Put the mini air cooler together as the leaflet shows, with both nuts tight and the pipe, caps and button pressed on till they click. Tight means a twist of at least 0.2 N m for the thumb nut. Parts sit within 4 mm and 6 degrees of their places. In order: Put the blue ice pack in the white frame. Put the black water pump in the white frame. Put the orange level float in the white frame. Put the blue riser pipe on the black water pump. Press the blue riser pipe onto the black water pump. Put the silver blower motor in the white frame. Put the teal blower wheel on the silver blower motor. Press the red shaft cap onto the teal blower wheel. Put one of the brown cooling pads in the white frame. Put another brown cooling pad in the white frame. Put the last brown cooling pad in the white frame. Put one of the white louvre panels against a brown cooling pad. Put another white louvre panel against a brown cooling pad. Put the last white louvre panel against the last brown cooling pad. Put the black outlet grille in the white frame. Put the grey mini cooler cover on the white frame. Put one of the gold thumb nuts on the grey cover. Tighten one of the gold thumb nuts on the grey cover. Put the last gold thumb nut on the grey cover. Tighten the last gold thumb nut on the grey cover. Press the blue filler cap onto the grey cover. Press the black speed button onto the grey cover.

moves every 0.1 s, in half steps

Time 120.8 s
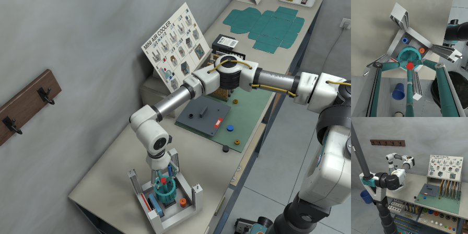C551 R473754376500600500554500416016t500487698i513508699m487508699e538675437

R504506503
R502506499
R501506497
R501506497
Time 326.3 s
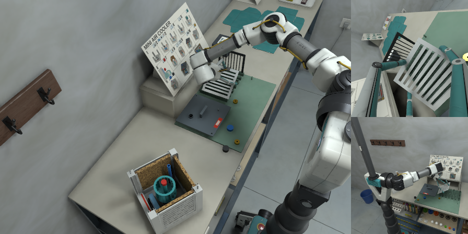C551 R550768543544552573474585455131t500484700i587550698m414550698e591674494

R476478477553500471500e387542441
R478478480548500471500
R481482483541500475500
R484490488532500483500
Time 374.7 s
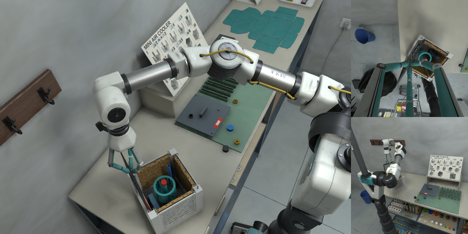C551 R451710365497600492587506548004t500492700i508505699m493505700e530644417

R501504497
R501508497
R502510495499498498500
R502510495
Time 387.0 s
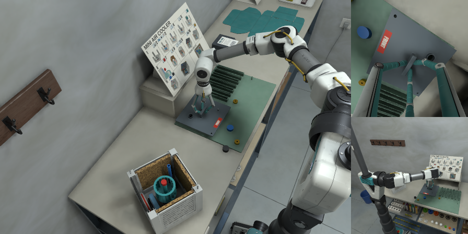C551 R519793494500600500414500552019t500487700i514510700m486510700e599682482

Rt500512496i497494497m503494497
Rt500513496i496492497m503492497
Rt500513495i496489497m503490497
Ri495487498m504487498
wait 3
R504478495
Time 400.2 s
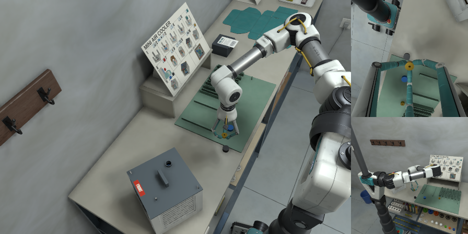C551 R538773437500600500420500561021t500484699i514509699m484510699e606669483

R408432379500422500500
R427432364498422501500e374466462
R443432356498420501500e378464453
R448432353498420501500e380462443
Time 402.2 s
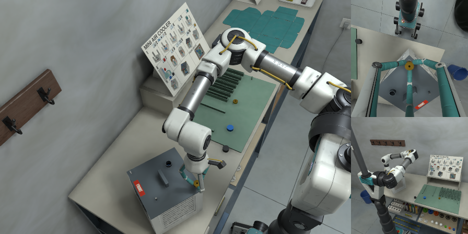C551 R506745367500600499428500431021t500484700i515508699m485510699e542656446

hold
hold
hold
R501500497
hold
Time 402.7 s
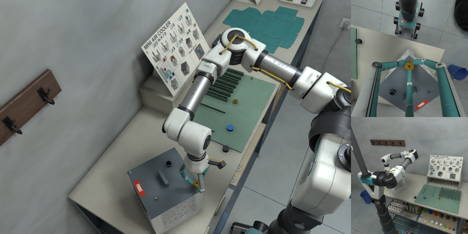C551 R506745367500600499428500431021t500484700i515508699m484509699e542656446

hold
R504502495503500501500
R506504494
R506506494
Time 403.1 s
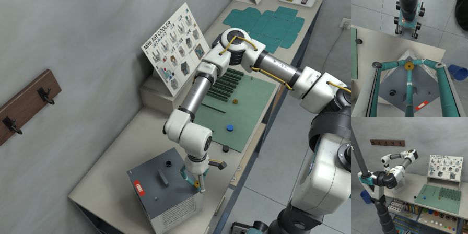C551 R507746367500600500428500431021t500484700i515508699m484509699e542656446

R503506496
R501508497
R501508497
R501510497
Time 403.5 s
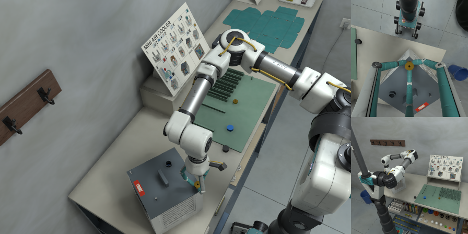C551 R507747367500600500428500431021t500484700i515508699m484509699e542656446

R501510497
hold
hold
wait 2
R503502496t500512496i488492495m513490494
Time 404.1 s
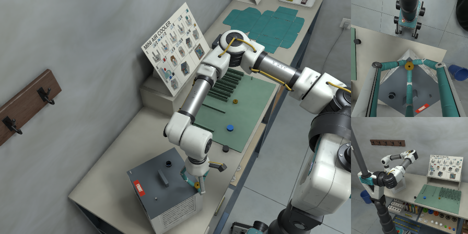C551 R507749367500600500428500431021t500484700i515508699m484509699e541657446

R501506497i487492495m514490494
R501508497
R501506497500506500500
R501502497500548500500
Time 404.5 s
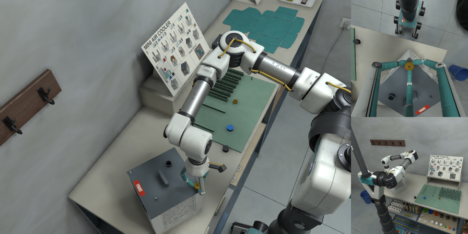C551 R507750367500600500428500431021t500484699i514508699m484509699e541658446

R503500496500596500500e502488499
R503500496500632500500t500513496i486491495m514489494
R503500496500646500500t500513496i485490494m515487494
R501500497500648500500t500515495i483488493m517486492e503480496
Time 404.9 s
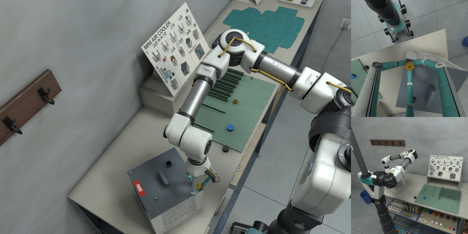C551 R506750367500600500401500490021t500485699i514508699m485510699e541656445

R502500499500650500500t500516494i481487492m519485491
R504498498500650500500
R504498498500650500500i480488492m518484492
R504498498500648500500t500516495e504480498
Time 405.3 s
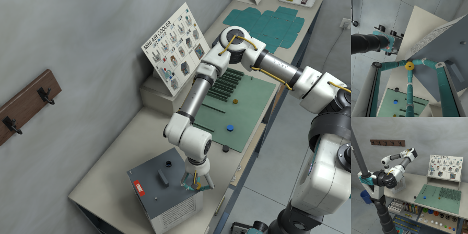C551 R506750367500600500422500563020t500485699i515508699m486511698e542652444

R504498498500648500500
R504498498500650500500
R504498498500650500500e503470489
R504498495500650500500i479490492m515484493
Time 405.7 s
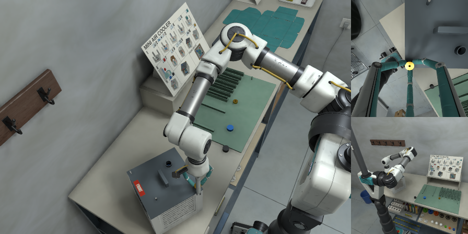C551 R506750367500600500510500599020t500484699i515507699m486510698e542648443

R504498495502648499500
R504500495502648499500
R504498495500650500500
R504498495500650500500e504468486
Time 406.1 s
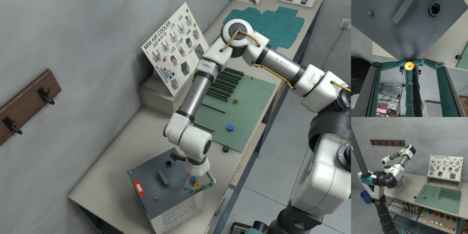C551 R506750367500600500583500555020t500484699i515507699m486509698e542643440

R505498497500650500500
R504498495500650500500
R503498496500650500500e504462477
R503498496500648500500
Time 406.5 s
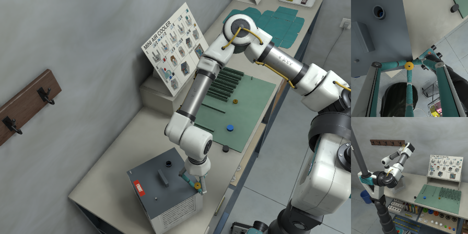C551 R506750367500600500598500480020t500483699i514507699m485508699e543636437

R503498496500648500500
R502498495500648500500
R502498495500650500500e507456467
R501498497500650500500i482489493m518486492
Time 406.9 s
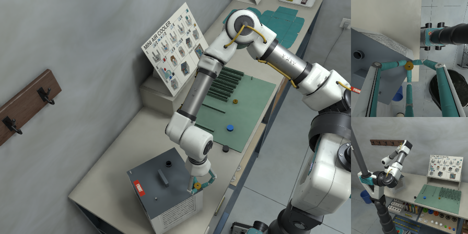C551 R507750367500600500537500407020t500484699i513508699m484508699e543629432

R501498497500642500500
R501498497500600500500
R501498497500552500500i483488492
hold
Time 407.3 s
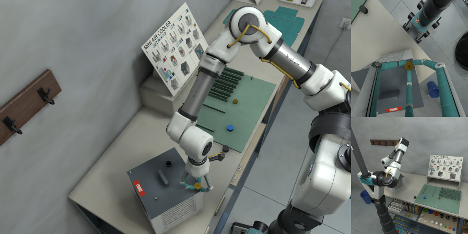C551 R507750367500600500473500404020t500484699i513508699m484508699e544623426

hold
hold
R502498499500500500500t500513496i487491495m514489495
R502496499500492500500t500504499i496497499m505496499
R502496499500452500500t500499500i501500500m499500500
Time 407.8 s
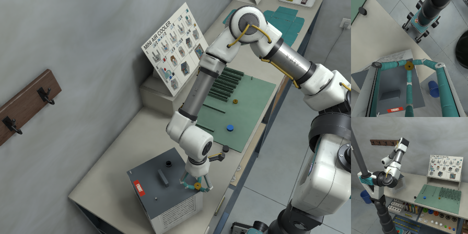C551 R507750367500600500474500403022t500483700i514508699m483509700e545623426

R501496497500404500500i501500500m499500500
R501496497500370500500t500498500i501500500m499501500
R499498498500358500500t500498500i502501500m499501500e493546538
R500498496500354500500t500494500i505503500m496503500
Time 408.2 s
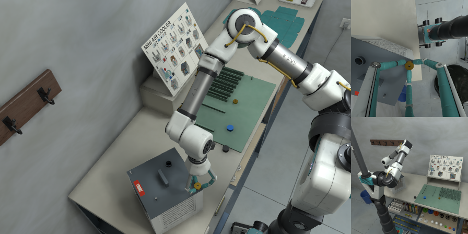C551 R507750367500600500546500411027t500480700i516509699m481510700e544629432

R500498496500352500500t500494500i506504500m495504500
R500498496500352500500m497503500
R499498498501354502500m500501500e496540525
R501498497501354502500
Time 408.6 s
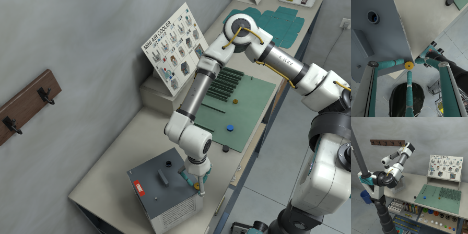C551 R506750367500600500598500479038t500475700i521513699m477513700e543637438

R500498496501354502500
R500498496500352500500
R500498496500352500500e498534517
R501498497500352500500
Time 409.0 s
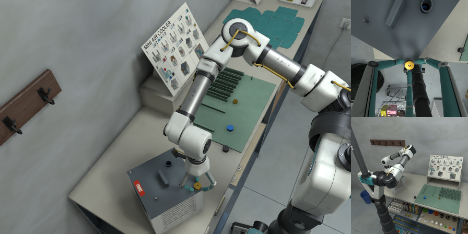C551 R506750367500600500579500561038t500475700i521513699m478513700e542643441

R501498497501354502500
R501498497500354500500
R501498497500354500500e500526512
R500498496500352500500
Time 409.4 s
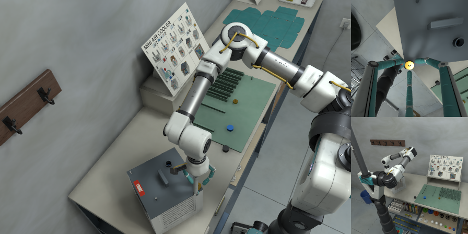C551 R506750367500600500504500600038t500475700i521513699m478513700e542648443

R501498497501352502500
R501498497500352500500
R501498497500354500500e501524511
R500498496500354500500
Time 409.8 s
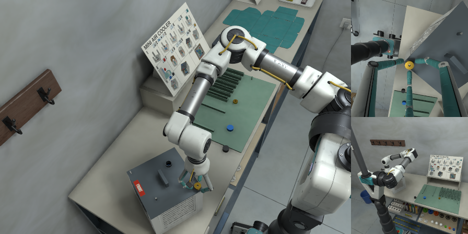C551 R506749367500600500426500567038t500475700i521513699m478513700e542653445

R500498496500352500500
R501498497501352502500e500518504
R501498497500352500500
R501498497500354500500
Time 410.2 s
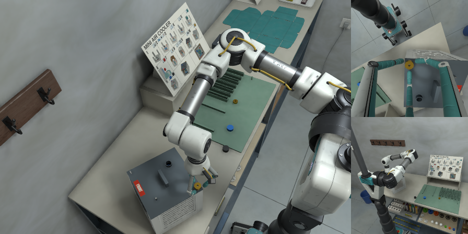C551 R506749367500600500401500486038t500475700i521513699m478513700e542655445

R501498497500362500500
R500498496500402500500
R501498497503448501500
hold
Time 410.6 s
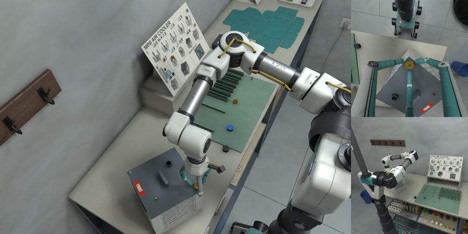C551 R506749367500600500422500437038t500475700i521513699m478513700e542659446

R501498497500496500500
hold
R501498497500500500500
Rt500503500i498499500m503498500
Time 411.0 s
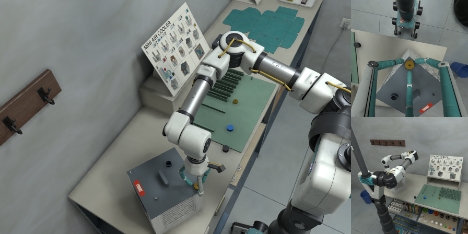C551 R506749367500600500423500436038t500475700i521513699m478513700e542659446

R502500495t500505500i496497500m505497500
Rt500505500m505497500
R501504497t500505500i496498500m504497500
Rt500503499i497498499m504498499
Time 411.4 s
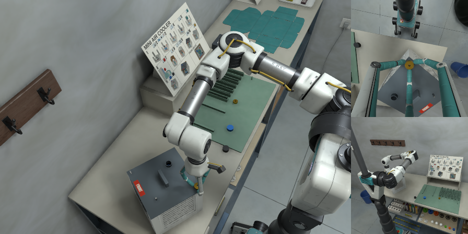C551 R506750367500600500423500436026t500481700i517510699m484509700e541659446

R501504497t500509497i489494496m512493496
R501502497500508500500t500515495i482490493m518490493
R501502497500548500500e502490499
R501502497500596500500
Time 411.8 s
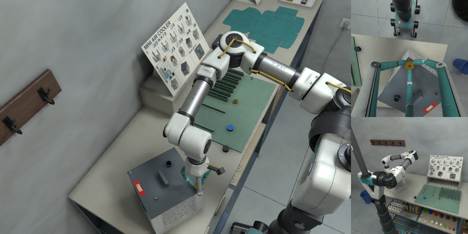C551 R506750367500600500415500448021t500483699i516508698m487509699e541659446

R500500496500632500500i482490494m517489493
R500500496500644500500t500516495i479489492m518487492
R500500496500648500500t500518494i476488491m521485491e502484499
R501500497500648500500t500519493i476488490m523485489
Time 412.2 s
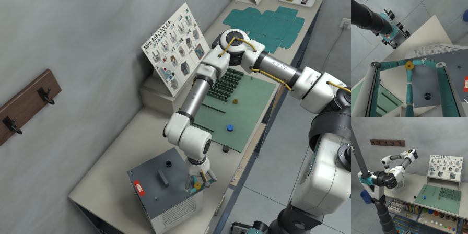C551 R506750367500600500404500529020t500483699i515508698m486508699e541656445

R501500497500648500500
R501500497500648500500e504482500
R501500497500648500500
R500500496500648500500
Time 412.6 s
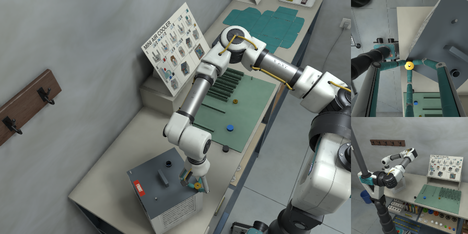C551 R506750367500600500462500592020t500484698i515508698m487508699e541652444

R500500496500648500500e503476494
R501500497500650500500
R501500497500650500500t500517494i476488490m524483489
R501500497500648500500
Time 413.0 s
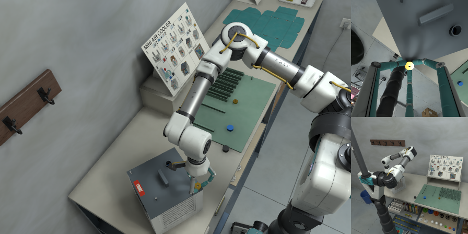C551 R506750367500600500537500593020t500484698i515508698m486509699e542648443

R501500497500648500500e502470487
R501500497502648499500
R500500496502648499500
R500500496500648500500i475489490m523483489
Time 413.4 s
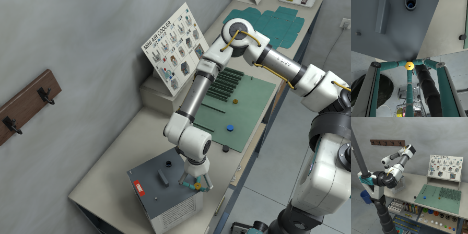C551 R506750367500600500595500531020t500484698i515508698m486508699e542642440

R501500497500648500500
R501500497500648500500e505466484
R500500496500648500500
R500500496500648500500
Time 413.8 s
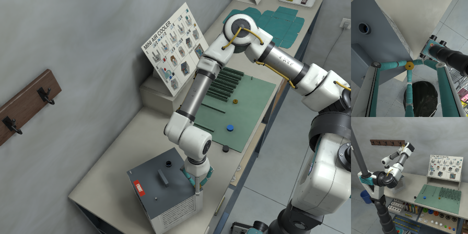C551 R506750367500600500584500446020t500484698i515508698m486508699e542637437

R500500496500648500500e504458470
R500500496500648500500
R500500496502648499500
R500500496500642500500
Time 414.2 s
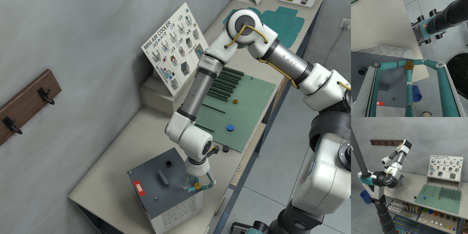C551 R506750367500600500512500401020t500484698i514508698m486508699e543629431

R498500496500600500500
R498500496500554500500
hold
hold
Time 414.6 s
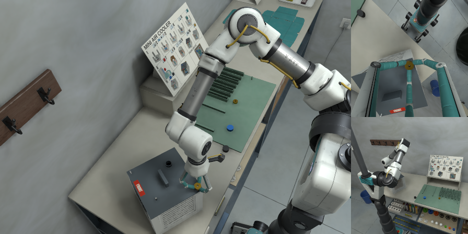C551 R506750367500600500468500405020t500484698i514508698m486507699e544625428

hold
Rt500514496i481492493m518488492
R499498498500490500500t500505499i494497498m506496498
R499498498500448500500t500499500i501500500m499500500
R499498498500402500500t500499500i501500500m499501500
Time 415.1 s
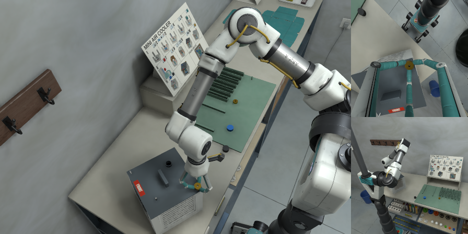C551 R506750367500600500475500403022t500482699i515509699m485508699e544626429

R501498497500368500500t500499500i501500500m499501500
R501498497500356500500t500499500i502501500m499501500
R501498497501352502500t500496500i504502500m495503500
R501498497501352502500t500495500i505503500m495504500e498540529
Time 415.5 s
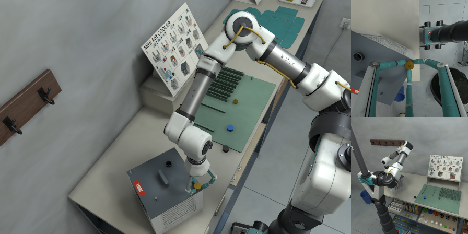C551 R506750367500600500544499410026t500480699i517510699m483509699e543634435

R501498497501352502500
R500498496500352500500t500498501i502501501
R503498496500350500500
R501498497500350500500e499532519
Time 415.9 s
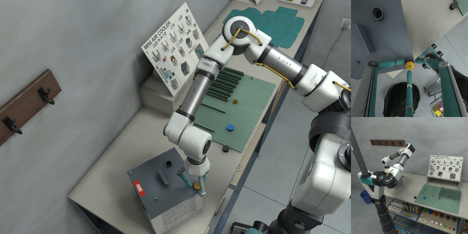C551 R506750367500600500599500487037t500475700i522513699m478512699e542641439

R501498497501352502500t500499500
R503498496501352502500
R502496495500352500500
R501498497502352499500
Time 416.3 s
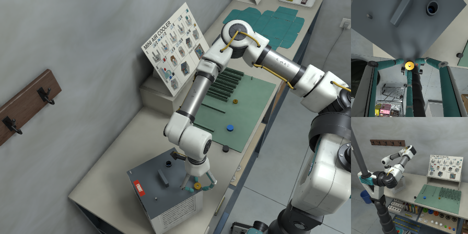C551 R506750367500600500573500569038t500474700i522513700m478512699e542646442

R499498498500352500500e499526510
R501498497500350500500
R503498496500350500500
R503498496500352500500
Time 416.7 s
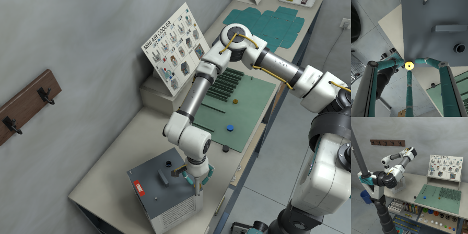C551 R506750367500600500493500600038t500474700i522513700m478512699e542650443

R501498497500352500500
R501498497500352500500e502524512
R501498497500352500500
R501498497500352500500
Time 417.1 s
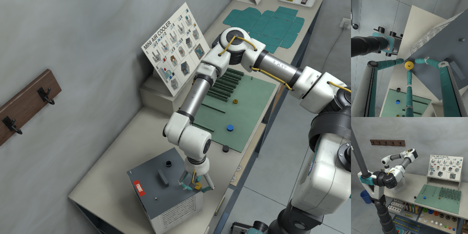C551 R506750367500600500425500566038t500474700i522513700m478512699e542654445

R500498496500352500500e500514504
R501498497500350500500
R501498497500350500500
R503498496500358500500
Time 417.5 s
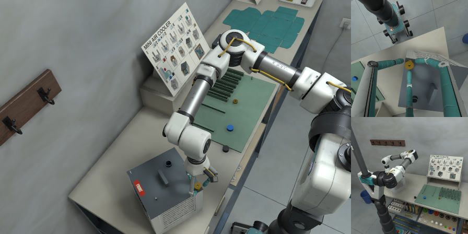C551 R506750367500600500404500473038t500474700i522513700m478512699e541657446

R501498497500400500500
R501498497
hold
hold
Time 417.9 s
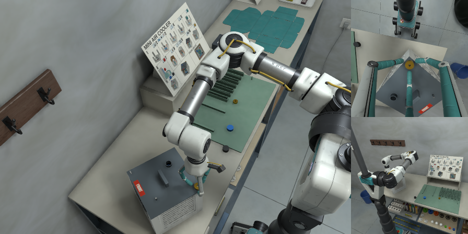C551 R506750367500600500424500435038t500474700i522513700m478512699e542659446

hold
R500500496t500503500i497499500m502499501
Rt500505500i495498500m503498501
R500502496t500505500i495497500m504498500
R501504497t500505500i496497500m505497500
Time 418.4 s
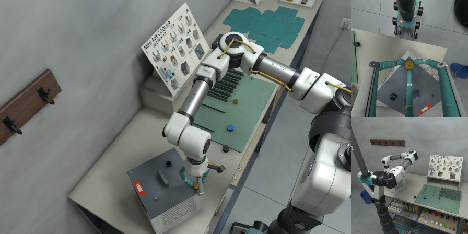C551 R506750367500600500424500435029t500479700i518511700m481511700e541659446

Rt500504499i496497499m506497499
R501504497501508502500t500510497i488493496m512493496
R501502497501548502500t500516494i480489492m519489492e502490499
R501500497500596500500t500517494i479488491m519489491
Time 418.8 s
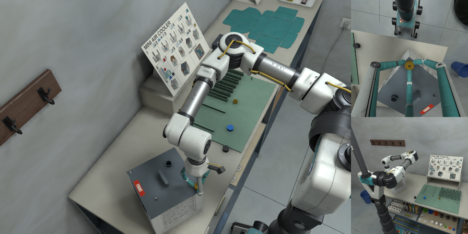C551 R506751367500600500419500441021t500482699i515508699m486508699e541659446

R501500497500630500500t500517494i478488490m520488491
R500500496500644500500t500518493i476488489m522486490
R500498496500648500500t500518494i475489490m521485491e502486499
R500498496500650500500i475490490m521485490
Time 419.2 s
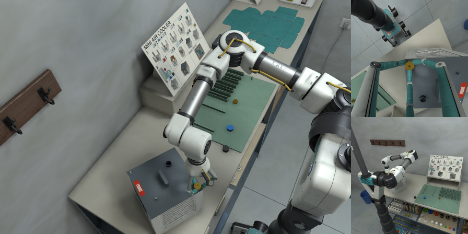C551 R506751367500600500401500517020t500483698i515506698m487509698e541657445

R501498497500650500500e503478496
R501500497500648500500
R501498497500648500500
R501498497500648500500
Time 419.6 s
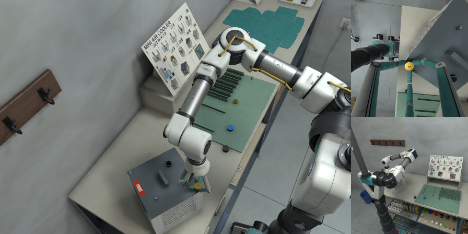C551 R506751367500600500450500587020t500484698i514507698m486509698e541653444

R501498497500650500500e503474494
R500500496500650500500
R501500497500648500500t500517494i476490490m522484489
R500498496500648500500
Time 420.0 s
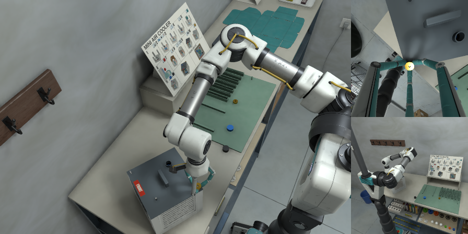C551 R506751367500600500536500593020t500484698i514508698m486509698e542649443

R501498497500648500500
R500498496500650500500e502470487
R500500496500650500500
R500500496502648499500
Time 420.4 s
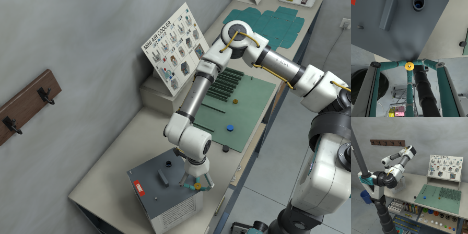C551 R506751367500600500591500542020t500484698i514508698m486509698e542644441

R500498496500648500500t500516495i475490490m522483490
R500498496500648500500e504464482
R500498496500650500500
R500500496500648500500
